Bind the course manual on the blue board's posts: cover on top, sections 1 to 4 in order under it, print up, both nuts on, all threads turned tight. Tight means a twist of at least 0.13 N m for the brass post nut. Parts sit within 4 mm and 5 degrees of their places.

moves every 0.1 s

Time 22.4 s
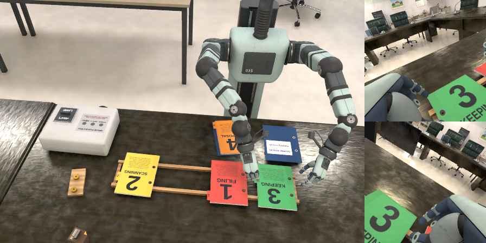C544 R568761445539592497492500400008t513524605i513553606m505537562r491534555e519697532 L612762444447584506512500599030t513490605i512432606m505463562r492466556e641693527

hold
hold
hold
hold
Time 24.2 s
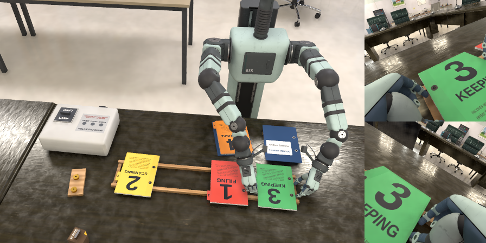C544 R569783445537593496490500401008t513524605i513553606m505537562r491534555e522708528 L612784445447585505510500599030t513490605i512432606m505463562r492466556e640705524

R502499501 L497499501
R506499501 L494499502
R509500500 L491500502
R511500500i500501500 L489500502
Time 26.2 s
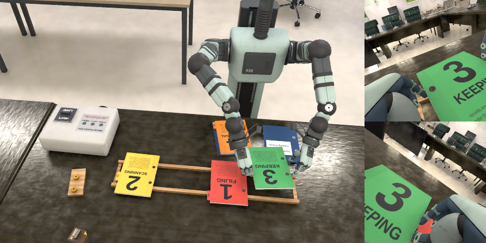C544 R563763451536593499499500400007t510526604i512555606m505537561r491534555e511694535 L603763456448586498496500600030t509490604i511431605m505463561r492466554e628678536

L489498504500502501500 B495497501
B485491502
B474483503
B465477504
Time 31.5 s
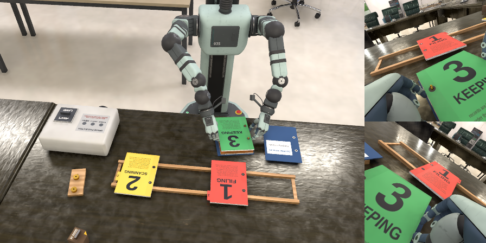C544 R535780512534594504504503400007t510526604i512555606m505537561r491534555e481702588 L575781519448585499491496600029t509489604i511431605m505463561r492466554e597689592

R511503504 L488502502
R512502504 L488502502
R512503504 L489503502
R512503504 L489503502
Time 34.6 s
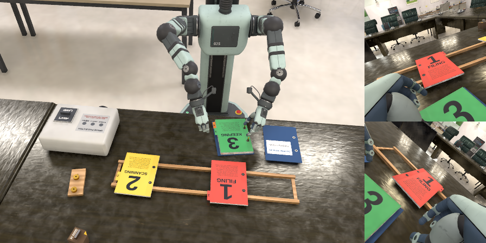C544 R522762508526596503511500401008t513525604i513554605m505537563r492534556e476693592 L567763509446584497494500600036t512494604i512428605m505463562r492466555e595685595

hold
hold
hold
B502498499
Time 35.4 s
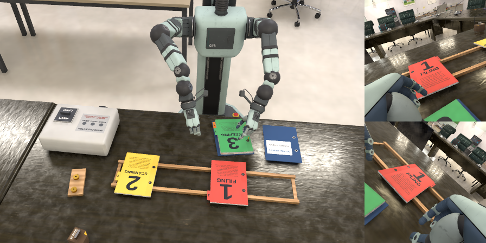C544 R509762502526597502508500400008t513525604i513554605m505537563r492534556e468693588 L554762502445584499497500600036t512494604i512428605m505463562r492466555e587685588

B535459478
B539454476
B542451474
B543450474
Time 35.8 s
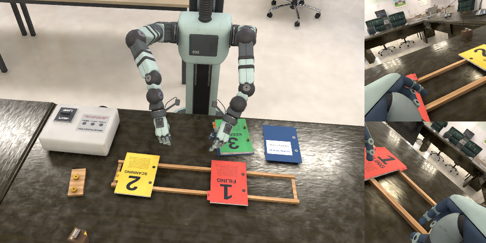C544 R476762488526596500500500400008t513525604i513554605m505537563r492534556e443693578 L521763485445584503505500600036t512494604i512428605m505463562r492466555e562685569

B543450473
B541452475
B538456477
B534461479
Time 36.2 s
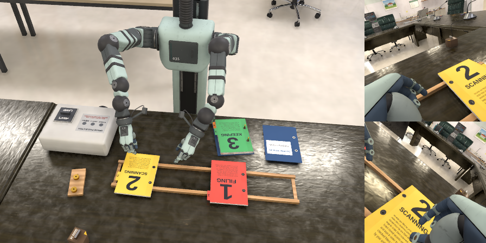C544 R442763477527596498493500400008t513525604i513554605m505537563r492534556e415693569 L487763470446584507512500599036t512494604i512428605m505463562r492466555e533685551

B528468483
B521476487
L503499502 B513485492
hold
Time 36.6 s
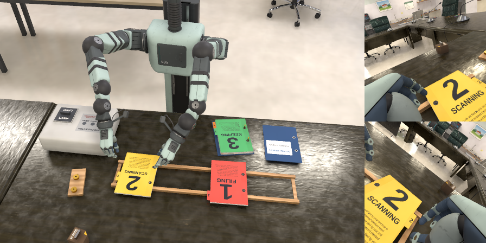C544 R426762473527596497490500401008t513525604i513554605m505537563r492534556e400692565 L470763464446584509515500599036t512494604i512428605m505463562r492466555e517685542

hold
hold
hold
hold
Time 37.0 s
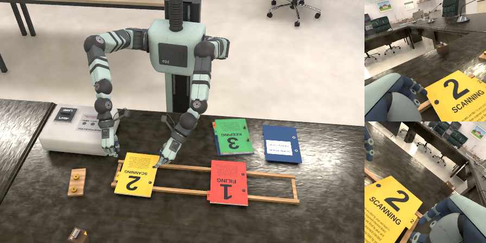C544 R428762473526596497490500401008t513525604i513554605m505537563r492534556e400693565 L472762465446584508515500599036t512494604i512428605m505463562r492466555e517685542

hold
hold
hold
R501508501 L501508501
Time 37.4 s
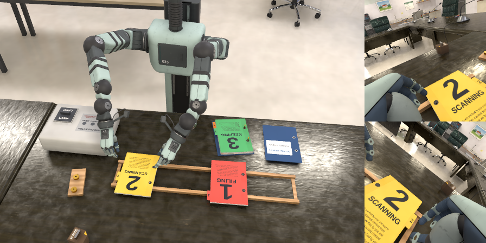C544 R427762473526596497490500401008t513525604i513554605m505537563r492534556e400693564 L471763464446584508515500599036t512494604i512428605m505463562r492466555e517685542

R501519500500501501500 L501519500500499499500
R502528499 L501529498500498499500
R503530499500501501500 L500532498499498499500
R503529501 L500530500
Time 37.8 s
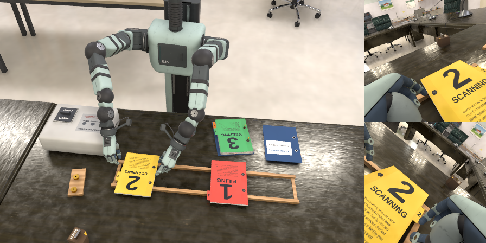C544 R428775472525597497488500401008t513525604i513554605m505537563r492534556e401698562 L471775463447585507513500599036t512494604i512428605m505463562r492466555e516692539

R503525501500501501500 L499525501500499500500
R503519501 L498519502500499500500
R503514501 L498514502
R502507501 L499507501
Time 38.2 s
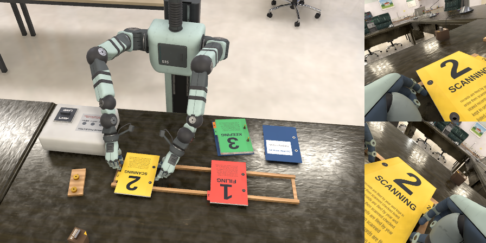C544 R429783472524597497488500401008t513525604i513554605m505537563r492534556e402703560 L471783464447585507512500599036t512494604i512428605m505463562r492466555e515698537

hold
L501499501
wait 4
R500498501
hold
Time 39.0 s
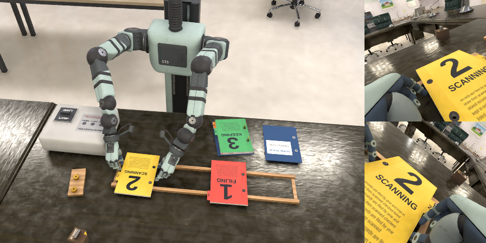C544 R429783472524597497488500401008t513525604i513554605m505537563r492534556e402703559 L471783463447585506512500599036t512494604i512428605m505463562r492466555e515698537

hold
hold
R505499500 L496500501
R509500500 L492500502
R510500500499499500500 L491500503
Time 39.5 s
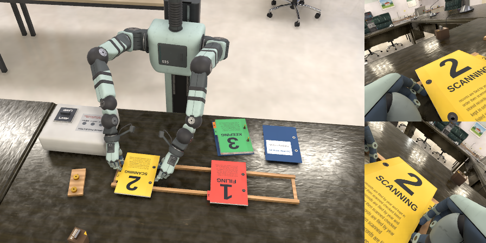C544 R430783472524597497487500401008t511525604i513554605m505537563r492534556e403703559 L470784463448585506512500599036t511494604i511427605m505463562r492466555e514699537

R512500500 L489499503t502500501
Lt503496501i502505501
Rt501501500m500500499r500500499 L490500504t504497501i502503501m500500499
R511495500m500500498 L491495505r500500499
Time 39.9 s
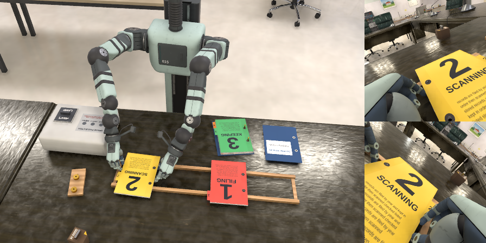C544 R430783472523597496487499401008t511525604i513554605m505537563r492534556e403703559 L469784463448585506511500599035t507492604i510426605m505463562r492466555e513699537

R511486500500498499500 L491486505
R511473501i500499500r500500499 L491474505m500500499
R512462504 L493463508
R517459512499500499500 L497459514500504502500
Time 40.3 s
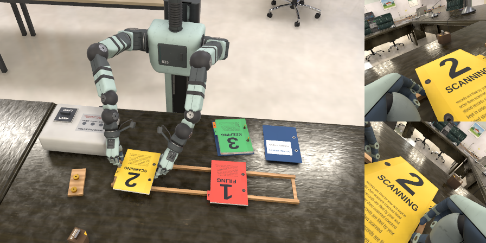C544 R431774472523597497486500401008t511525604i513554605m505537561r492534554e403697561 L470775463448586505510500599034t506491604i510425605m505463561r492466555e514692540

R523463521499502499500e498476511 L503463521500506502500
R529472530500503499500 L509473528500507501500
R532484535500504499500 L512485532501508501500
R530492533499504499500 L511494531501508502500
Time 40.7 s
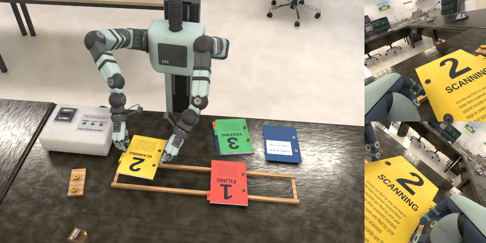C544 R438763484522597495479500402008t511525604i513554605m505537561r492534554e401687567 L476763472449586509517500599034t506491604i510425605m505463561r492466555e517679545

R525496526499503499500 L507498525501507502500e504493504
R519498516 L502499517
R513499507 L496499510500504501500
R509498502
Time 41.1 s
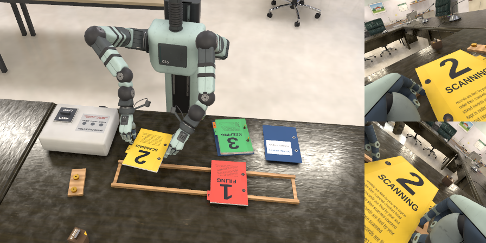C544 R443762491522597494475499403008t511525604i513554605m505537561r492534554e402684568 L480763478449585511522500598034t506491604i510425605m505463561r492466555e519676547

hold
hold
B498502502
B492509509
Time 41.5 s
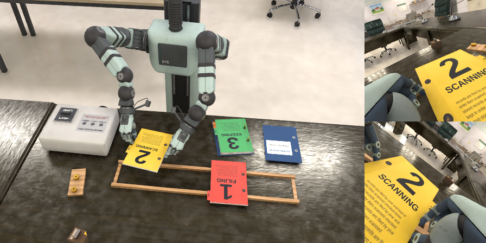C544 R444763492522597494476500403008t511525604i513554605m505537561r492534554e402684569 L481763478450586511522500598034t506491604i510425605m505463561r492466555e519676547

B483518518
B473527527
B465535535
B460541541
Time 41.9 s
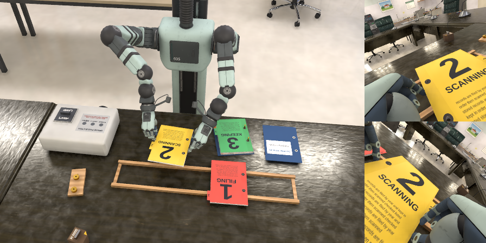C544 R471762498522597496484500401008t511525604i513554605m505537561r492534554e419683571 L509763488449586507513500599034t506491604i510425605m505463561r492466555e538676558

B457544545
B454545547
B455544546
B458542543
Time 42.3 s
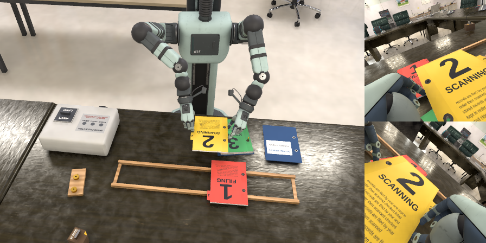C544 R511762513522597499498500400008t511525604i513554605m505537561r492534554e450683577 L550763508448585499500501600034t506491604i510425605m505463561r492466555e569676581

B463537538
B470530532
B478522523
B487513513
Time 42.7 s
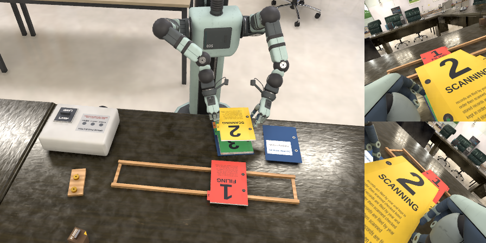C544 R536762525522598501506499400008t511525604i513554605m505537561r492534554e471684584 L575763523448585495491501600034t506491604i510425605m505463561r492466555e589676600

hold
hold
hold
hold
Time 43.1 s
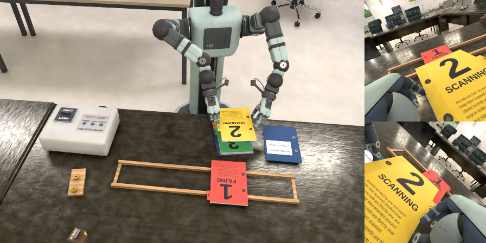C544 R535763524523597501506500400008t511525604i513554605m505537561r492534554e473684585 L575763523449586495491500600034t506491604i510425605m505463561r492466555e591676601

hold
hold
hold
hold
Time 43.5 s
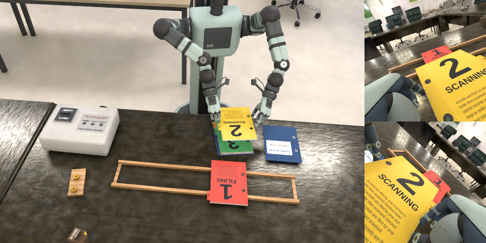C544 R536762525522597501507500400008t511525604i513554605m505537561r492534554e473684585 L575763524448586495491500600034t506491604i510425605m505463561r492466555e591676601

hold
hold
R507506503500498498500 L490508504501501502500
R507515502501497499500 L489518505501500502500
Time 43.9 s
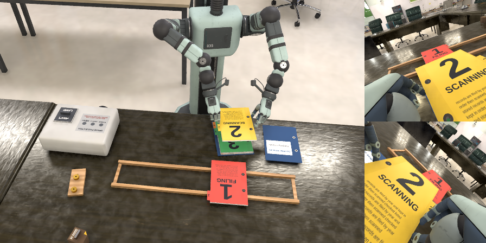C544 R536765525523597502507500400008t511525604i513554605m505537561r492534554e473684585 L575765524448585495490500600034t505491604i510425605m505463561r492466555e591677601

R506521501502496499500 L489524505502500502500
R507521501501496499500 L489523504501500503500
R507517502501496499500 L488519505501500503500
R507512503 L489514505
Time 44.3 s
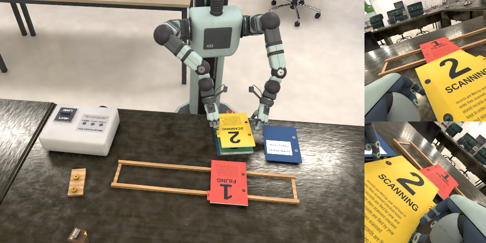C544 R535773524521598505510503401008t511525604i513554605m505537561r492534554e473689582 L574774525447585495487498599034t506490604i510425605m505463561r492466555e591682598

R507505503 L489507504
hold
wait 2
L490500502
R508499502
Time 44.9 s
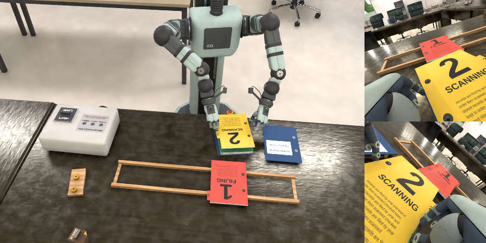C544 R535775525521598505510503401008t511525604i513554605m505537561r492534554e473690582 L574776525447585495487498599034t506490604i510425605m505463561r492466555e591683597

R508501502 L490501502
R508502503 L490502502
R509502503 L490503502
R509501503 L490504503
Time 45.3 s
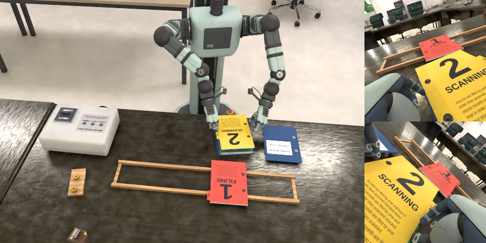C544 R535776525521598505510503401008t511525604i513554605m505537561r492534554e473691581 L574777525447585495487498599034t505490604i510425605m505463561r492466555e591684596

R509501502 L490503502
L490502502
R509499502
hold
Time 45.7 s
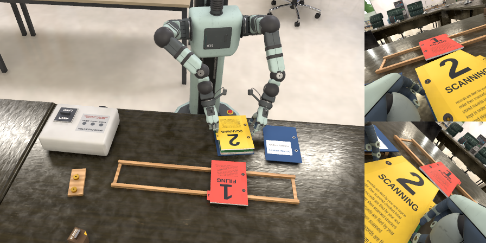C544 R535777525521598505510503401008t511525604i513554605m505537561r492534554e474691581 L574778525447585495487498599034t505490604i510425605m505463561r492466555e591685596

R510499503 L491501503
L491501504
R509498504 L490501504
R507498503 L488500503
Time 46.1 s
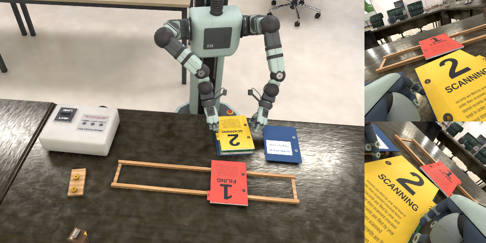C544 R535778525521598505510503401008t511525604i513554605m505537561r492534554e474691581 L574779525447585495487498599034t505490604i510424605m505463561r492466555e591685596

R507499502 L488500502
R509499502 L490501502
R509500502 L490502502
R509501502 L490503502
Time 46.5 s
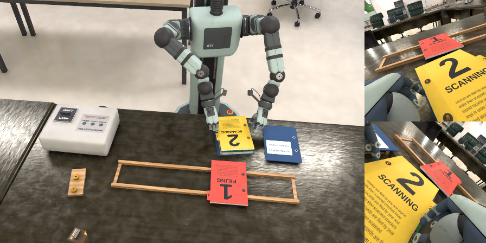C544 R535778525521598505510503401008t511525604i513554605m505537561r492534554e474692581 L574779525448585495487498599034t505490604i510424605m505463561r492466555e591685596

R509503502 L490504502
R509503503 L490504502
R509502503 L490503502
hold
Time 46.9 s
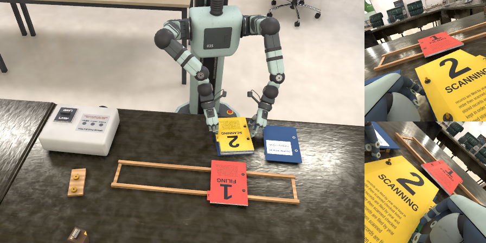C544 R535780525521598505510503401008t511525604i513554605m505537561r492534554e474693580 L574781525448585495487498599034t505490604i510424605m505463561r492466555e591687595

hold
hold
R500496502 L498498502t507501500
R493495502t501500500i500501500 L506496502t507503500i503504500m500500501
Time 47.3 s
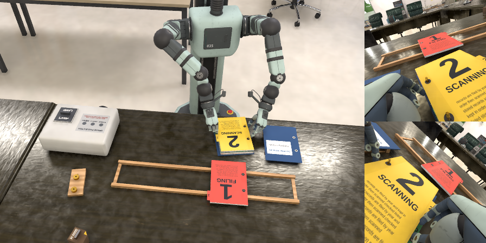C544 R534780525522597505511502401008t512525604i513554605m505537561r492534554e473693581 L574781525447584496488497599033t508491604i511427605m505463561r492466555e592687595

R490491502t501498500i500502500m500500501r500500501 L509491502500501501500t506504500i502501500r500500501
R491486501 L508485502t503505500i501498500
R494479501 L505478501m500500501
R497474500t501498500i500502500 L503473500t501500500i500501500
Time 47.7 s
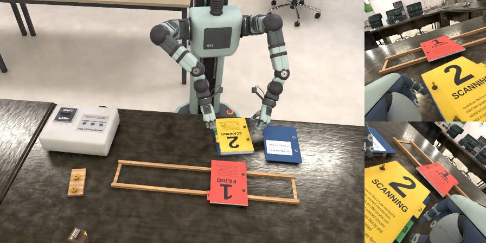C544 R531773525523597505512502401010t512523604i513555605m505537562r492534555e469690583 L577774525446584496489497599038t512495604i513426605m505463562r492466555e594683597

R497469495500500497500t501495500i500505500e491492506 L502468497t500499500
R496469489500501494500t500492500i500508500 L501467491500501500500i500501500
R496478481501501489500t500489500i500510500 L497476483499502500500
R498490474501502485500t500488500i500511500 L494490477499503500500
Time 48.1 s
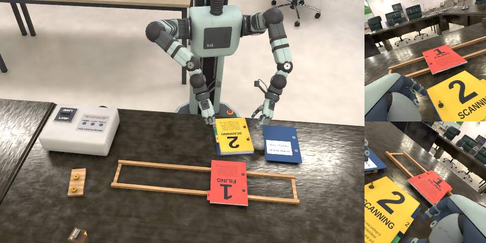C544 R530762519534594505511502401024t513514604i513565605m505537562r492534555e464687585 L577763520446584497491498600036t512494604i512427605m505463562r492466555e594678600

R499498471500502484500t500490500i500509500 L494498474499503500500
R499499473500502485500i500506500 L494499476499503500500
R499499480500501488500 L496499483
R499498488499501491500 L497499489499501501500
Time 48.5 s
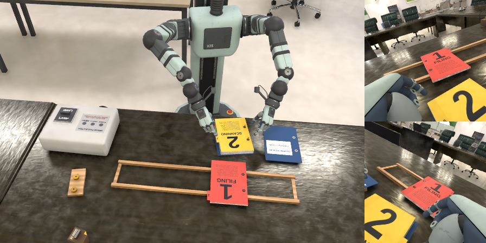C544 R530762508552585505509501400036t513506604i513572605m505537562r492534555e461695583 L575763510446584498494499600036t512494604i512427605m505463562r492466555e596685596

R499498494
L500499500
hold
hold
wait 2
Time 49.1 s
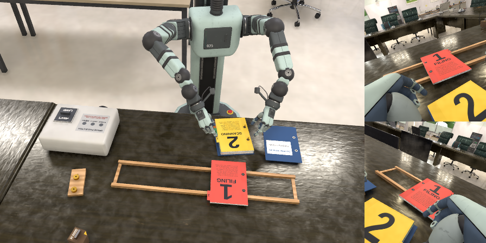C544 R530762506554584504508500400036t513506604i513572605m505537562r492534555e460697582 L575763510445584498495499600036t512494604i512427605m505463562r492466555e596687595

B502500499
B509502497
B519504493
B528506489
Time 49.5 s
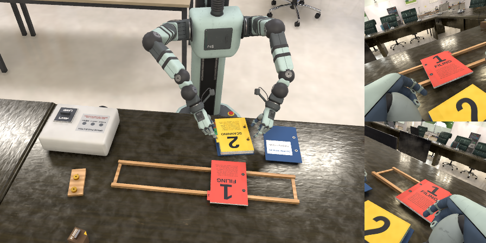C544 R529761502554584503507499400036t513506604i513572605m505537562r492534555e461697579 L574762505445584498496500600036t512494604i512427605m505463562r492466555e597687591

B536507486
B543508484
B547509482
R500499502500500499500 B550510481
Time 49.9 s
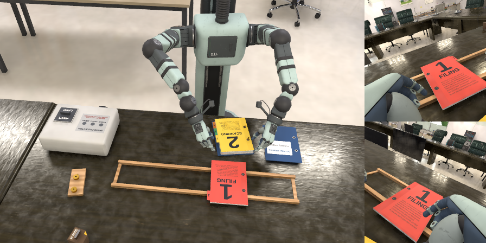C544 R526762484554584501502500400036t513506604i513572605m505537562r492534555e462697566 L571763484445584501501499600036t512494604i512427605m505463562r492466555e598687571

B550510481
L500499501 B548510482
B544509483
B539508485
